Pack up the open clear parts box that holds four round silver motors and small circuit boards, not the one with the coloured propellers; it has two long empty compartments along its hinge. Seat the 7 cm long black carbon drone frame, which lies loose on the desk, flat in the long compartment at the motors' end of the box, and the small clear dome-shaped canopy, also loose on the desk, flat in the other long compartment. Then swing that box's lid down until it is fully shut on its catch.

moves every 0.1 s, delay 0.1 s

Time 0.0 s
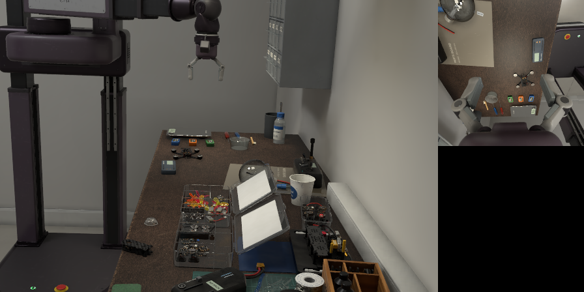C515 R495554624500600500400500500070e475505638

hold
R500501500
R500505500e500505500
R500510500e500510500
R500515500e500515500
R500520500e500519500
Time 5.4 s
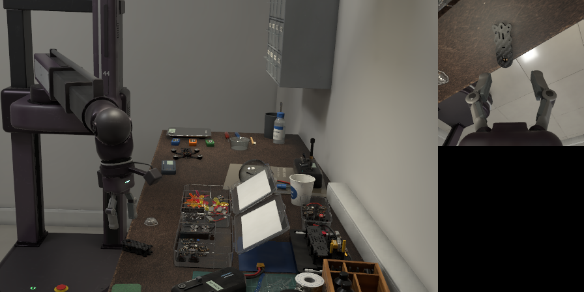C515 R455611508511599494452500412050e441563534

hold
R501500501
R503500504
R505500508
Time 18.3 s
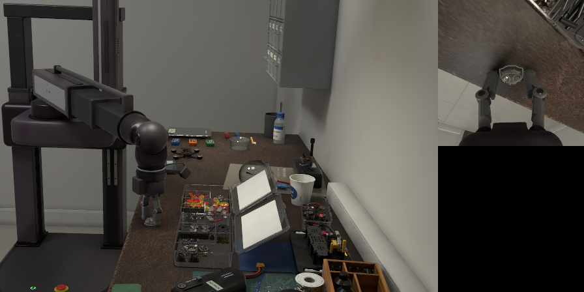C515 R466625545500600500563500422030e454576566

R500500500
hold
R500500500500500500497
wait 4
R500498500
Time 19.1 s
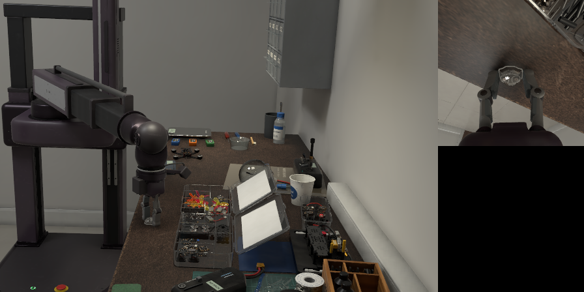C515 R466625545500600500563500422030e454576566

R500491500e501491501
R500482500e501483500
R500477500e501478500
R500477500e500478500
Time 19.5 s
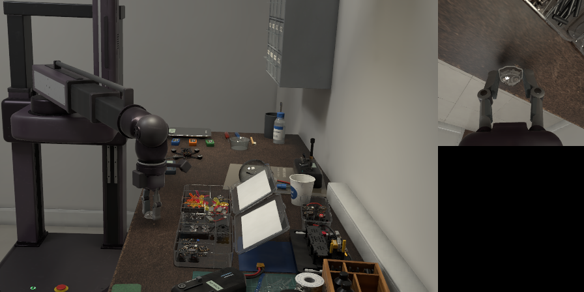C515 R466618545500600500563500422030e454570566

R500481500e500481500
R500489500e500489500
hold
hold
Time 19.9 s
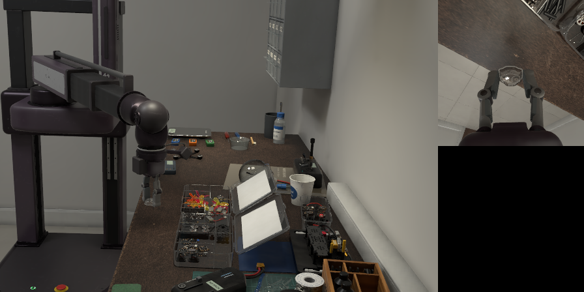C515 R466613545500600500563500422030e454564566

hold
hold
R510500489500506500500
R522500476500512500500
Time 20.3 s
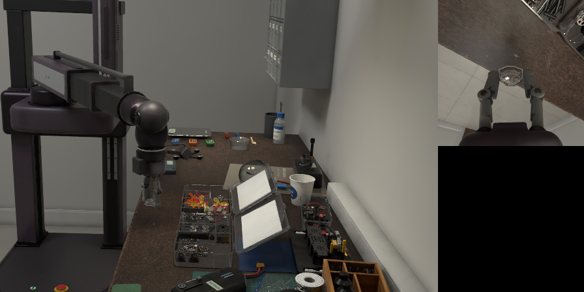C515 R468613543500600500560500420030e456564564

R533500463500518500500
R539500456500522500500
R543500453500523500500
R543500452500523500500
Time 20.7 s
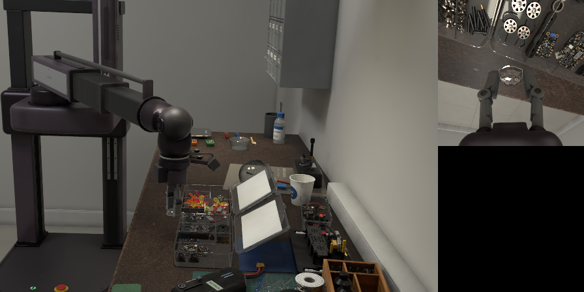C515 R485613525500600500533500405030e473564547

R543500452500523500500
R541500454500523500500
R534500462500519500500
R525500473499514499500
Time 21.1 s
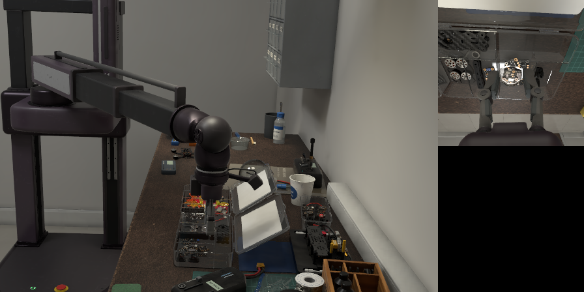C515 R503613506499600501500501400030e491564527

R514500486499508499500
R504500496
hold
hold
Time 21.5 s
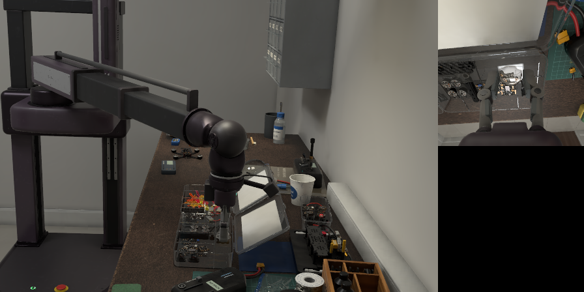C515 R507613503500600500493500400030e494565524

R500500500
R500505500e501505500
R500513500e501513500
R500520500e501519500
R500522500e501521500
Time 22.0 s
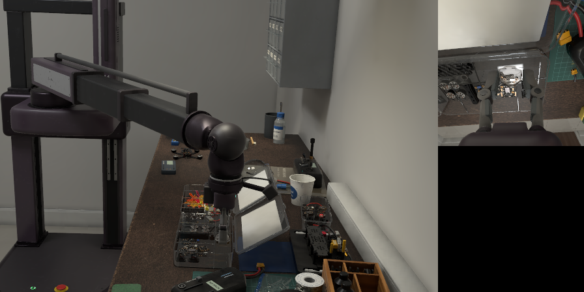C515 R507617503500600500493500400030e494570524

R500519500e501520500
R500512500e501512500
hold
hold
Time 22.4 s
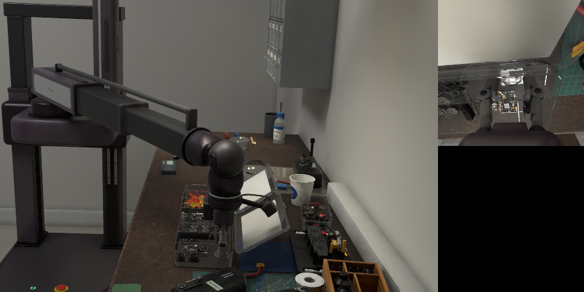C515 R507624503500600500493500400030e494575524

hold
hold
R500500500500500500509
hold
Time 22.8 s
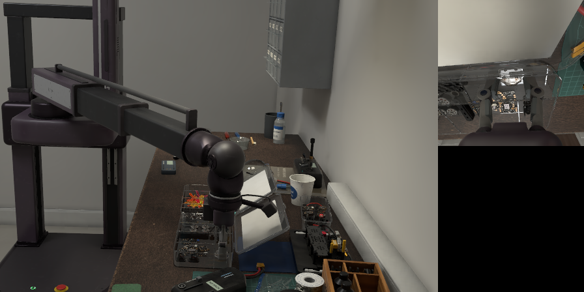C515 R507624503500600500493500400030e494575524

hold
hold
hold
hold
R500498500
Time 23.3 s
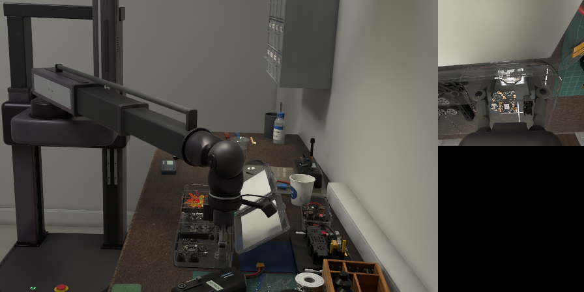C515 R507624503500600500493500400039e494575524

R500492500e501492500
R500485500e501485500
R500478500e501481500
R500472500e500478500
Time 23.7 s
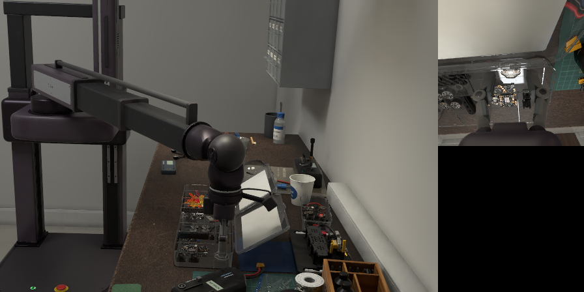C515 R507618503500600500493500400039e494569524

R500471500e500478500
R500471500e500479500
R500472500e500479500
R500472500e500479500
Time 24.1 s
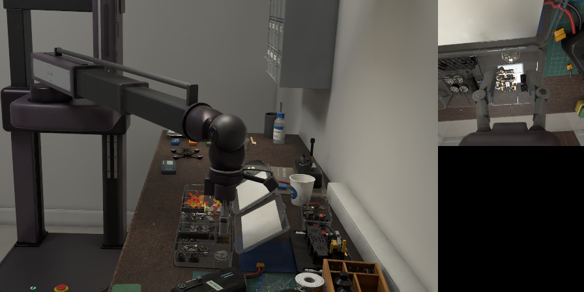C515 R507608503500600500493500400039e494559524

R500472500e500479500
R500474500e500479500
R500478500e500479500
R500487500e500487500
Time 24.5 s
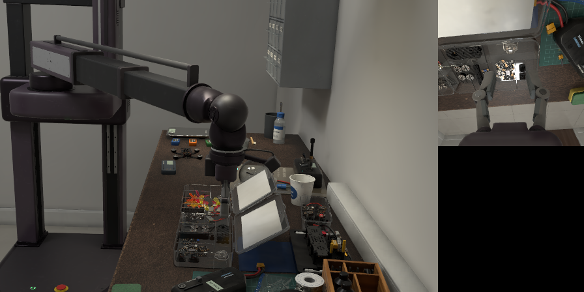C515 R507597503500600500493500400039e494549524

hold
hold
hold
hold
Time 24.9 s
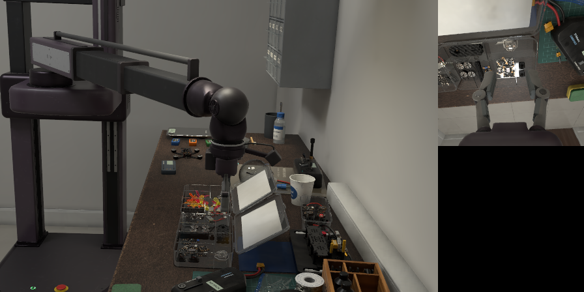C515 R507597502500600500493500400039e494549524

R504500503500493500500
R509500505500485500503
R513500508500478500500
R515500509500473500507
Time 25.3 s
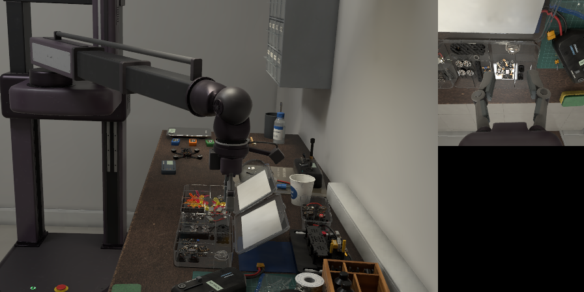C515 R510597505500600500514500401042e497549526

R516500509500471500500
R517500510500471500508
R518500510500471500500
R517500510500471500508
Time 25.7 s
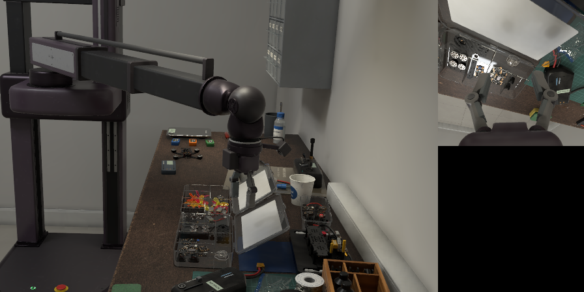C515 R518597509500600500555500417054e504549530

R516500509500471500500
R517500510500471500500
R518500510500471500500
R517500510500471500500
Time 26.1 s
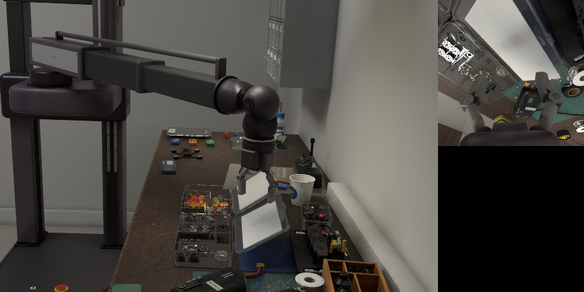C515 R525597514500600500586500449059e511549534

R516500510500471500500
R517500510500472500500
R514500508500477500500
R510500505500483500500
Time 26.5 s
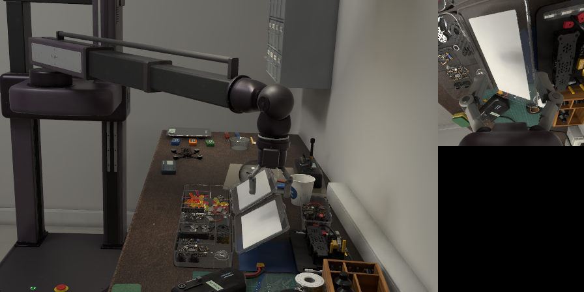C515 R532597518500600500599500488059e517549538

R505500503500490500500
hold
hold
hold
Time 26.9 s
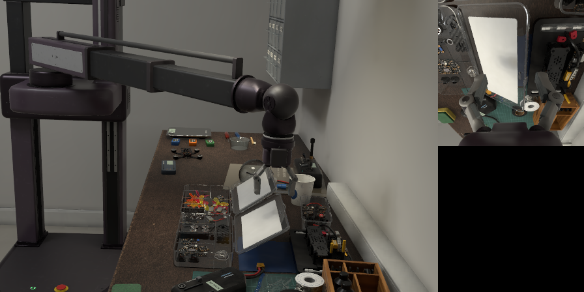C515 R533597519500600500600500497059e518549539

R500502500
R500509500e499509500
R500517500e499517500
R500523499e499521500
R500526500e500522500
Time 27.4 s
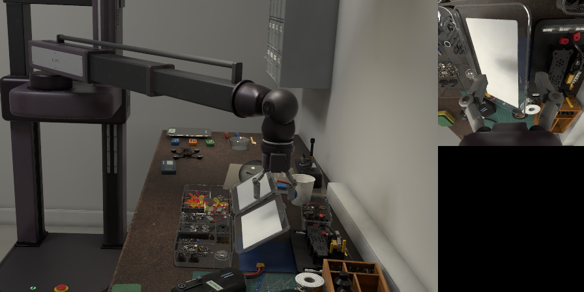C515 R533603519500600500600500496059e518555539

R500524500e500522501
R500520500e500520501
R500512500e499512500
hold
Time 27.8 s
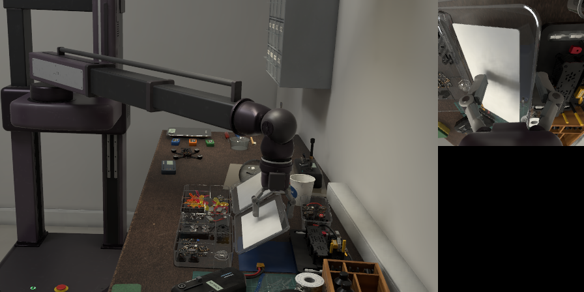C515 R533612519500600500600500496059e518563539

hold
R500499500
hold
hold
R499499500495500500500
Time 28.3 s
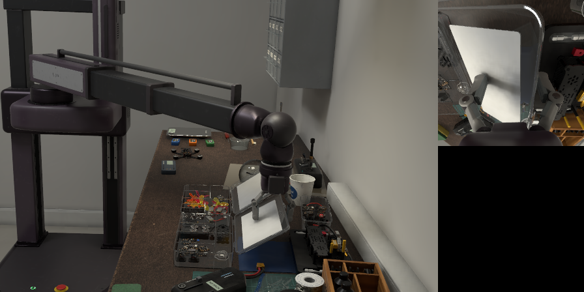C515 R533612519500600500600500496059e518563539

R497498500488500500500
R496497502484500501500
R496495502482500502500
R496493501481500501500
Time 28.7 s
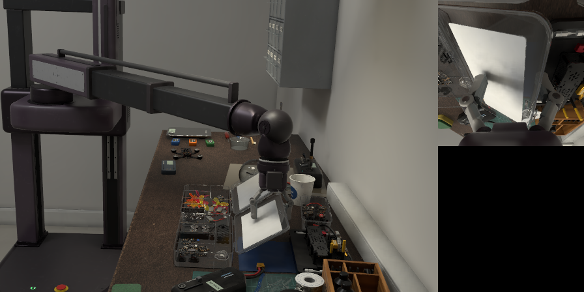C515 R532611520499598482600500496059e517563549

R496491501482500501500
R495489501482500501500
R495487501481500501500
R492484501481500502500
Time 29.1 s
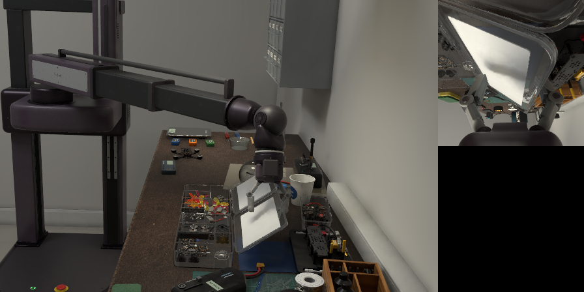C515 R530607520499590455600500496059e514563562

R490483501482500502500
R487481502482500501500
R483479502482500501496
R478479503483500501500
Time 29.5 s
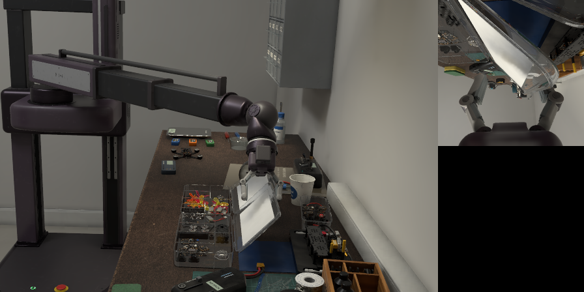C515 R524598520498571430600500496059e508563573

R474481503486500501485
R469486504490500501500
R467493505
R467504504503500500500
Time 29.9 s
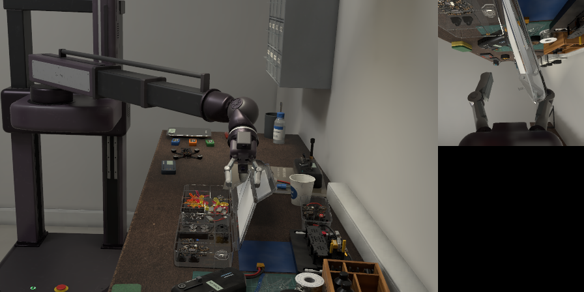C515 R513592521497560420600500497044e496563579

R469513502510500499500
R472519500515501499500
R475521500517500499500
R478521500518500499500
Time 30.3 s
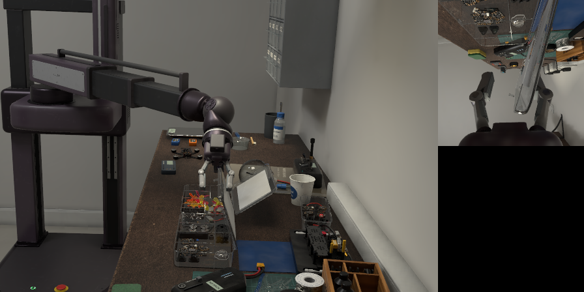C515 R498599522498575433600500497044e484563574

R480519501518500499500
R485517500518500499500
R487515499519500499500
R490513499519500499500
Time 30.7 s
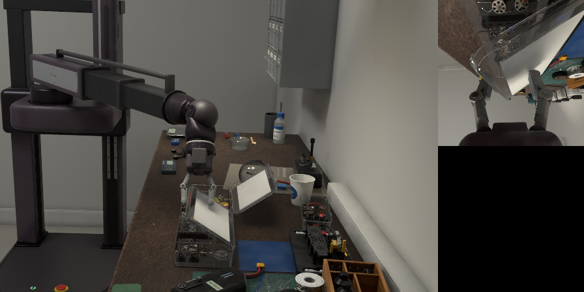C515 R492606522498588453600500496044e478563563

R492511499519500499500
R494509499518500499500
R494507499518500499500
R495505499518500499500
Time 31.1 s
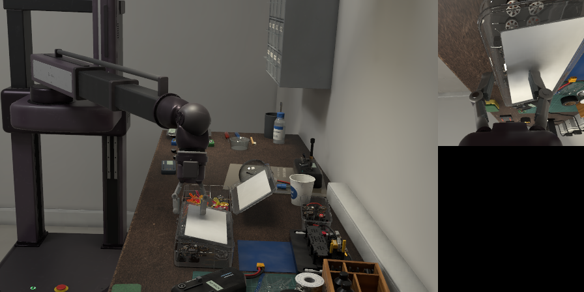C515 R488611521499598480600500497044e475563551

R497503499517500499510
R500501495511501499500
R503500491504500499526
R513500488501500500500
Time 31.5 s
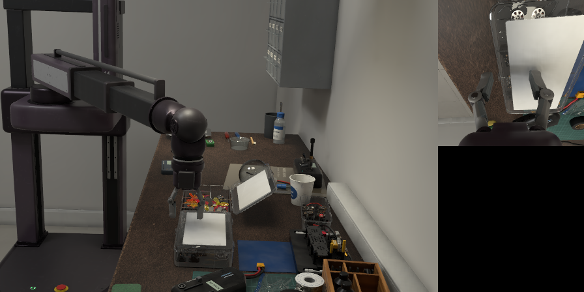C515 R487612520500600499600500496054e476563541

R525500486
R522500489
R509500495
hold
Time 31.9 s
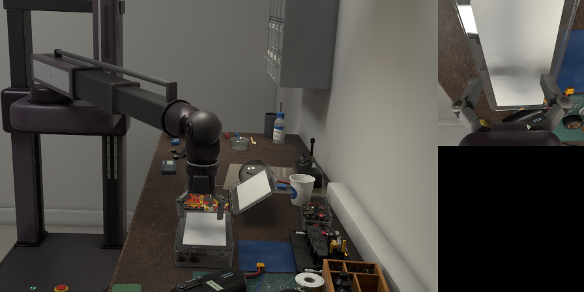C515 R496612515500600500600500496070e483563536

hold
hold
R500503500e499504500
R500510500e500510500
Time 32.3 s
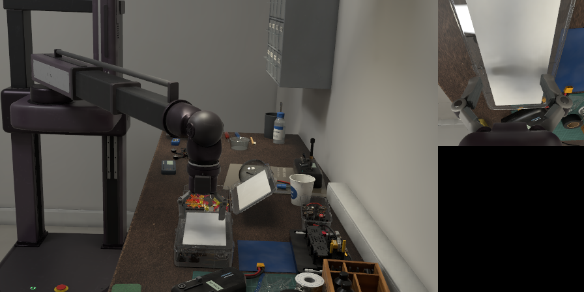C515 R496612515500600500600500496070e483563536

R500516500e500516500
R500515500e500515500
R500509500e500509500
hold
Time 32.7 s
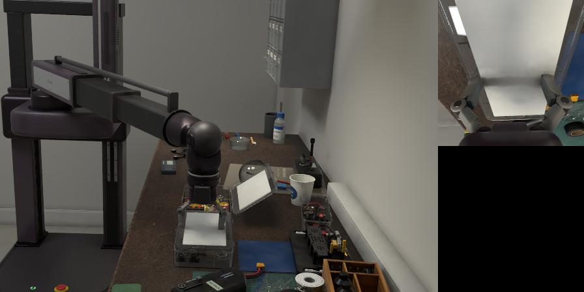C515 R495617515500600499600500496070e483569536

hold
hold
R500500499e499497500
R500493499e499491500
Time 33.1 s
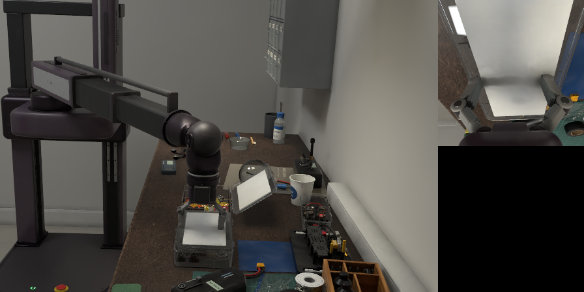C515 R495617515500600500600500496070e483569536

R500484499e499483500
R500474501e500479500
R500470501e500478500
R500472500e500478500
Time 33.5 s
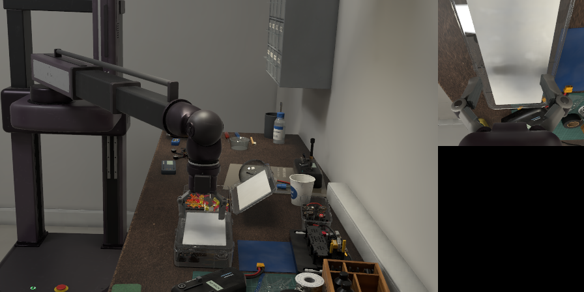C515 R496609515500600500600500496070e483560536

R500472500e500478500
R500472500e500479500
R500473500e500479500
R500478500e500479500
